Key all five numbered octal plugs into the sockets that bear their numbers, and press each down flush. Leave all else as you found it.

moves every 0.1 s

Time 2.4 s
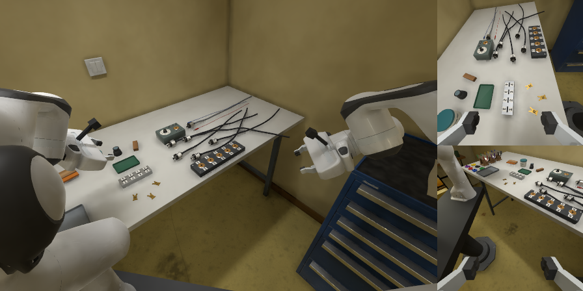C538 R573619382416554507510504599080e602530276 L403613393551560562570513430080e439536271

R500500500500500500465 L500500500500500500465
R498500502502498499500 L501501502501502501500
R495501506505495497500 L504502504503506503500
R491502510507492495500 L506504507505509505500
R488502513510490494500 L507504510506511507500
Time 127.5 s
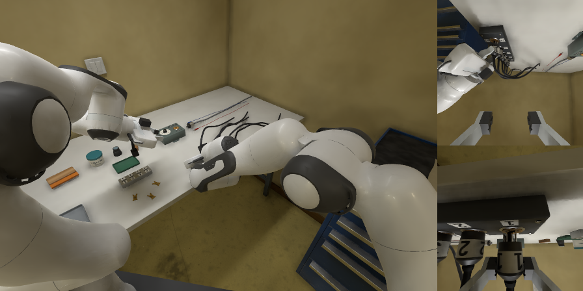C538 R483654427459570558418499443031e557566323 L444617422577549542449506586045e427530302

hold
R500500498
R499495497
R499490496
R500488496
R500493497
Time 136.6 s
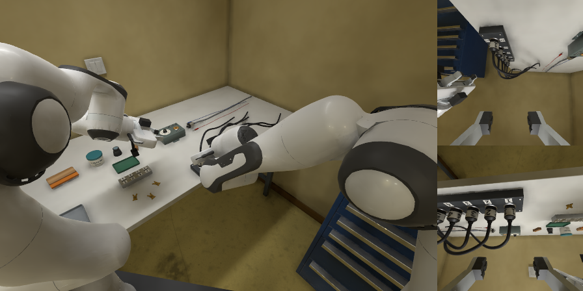C538 R494632410459570559418500443060e568545305 L444617422577549542449506586045e427530302

done
